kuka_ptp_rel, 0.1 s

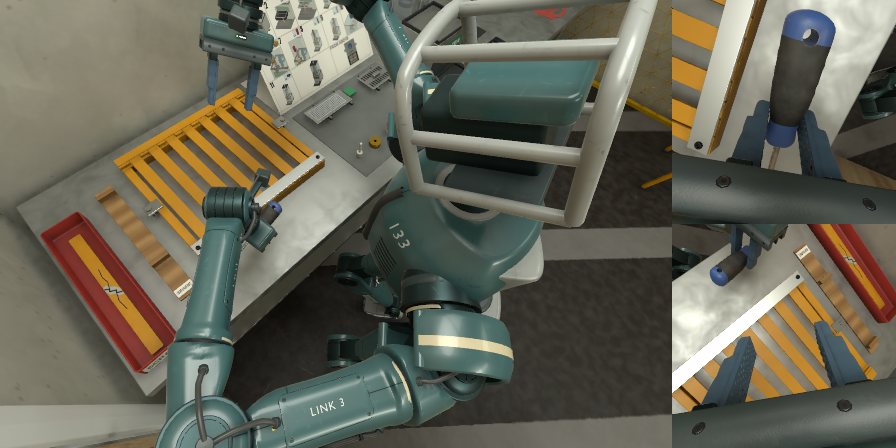R joints 122 56 -88 100 127 -82 114, 435 -166 306, 17 54 -82, 85 34 40, 54. L joints 109 26 -99 111 -75 68 -37, 390 -3 104, 5 -27 -96, -86 48 -18, 26. Torso joints 319. Base. Camera 213 295 743, 1 -47 -88, -99 -11 4

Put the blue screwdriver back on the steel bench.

R: PTP_REL {A1 0.00, A2 -0.10, A3 -0.01, A4 -0.05, A5 -0.02, A6 0.01, A7 0.03}
L: PTP_REL {A1 -0.91, A2 -2.44, A3 -1.04, A4 -1.17, A5 0.36, A6 2.01, A7 -1.52}
L: GRIP(1.1)
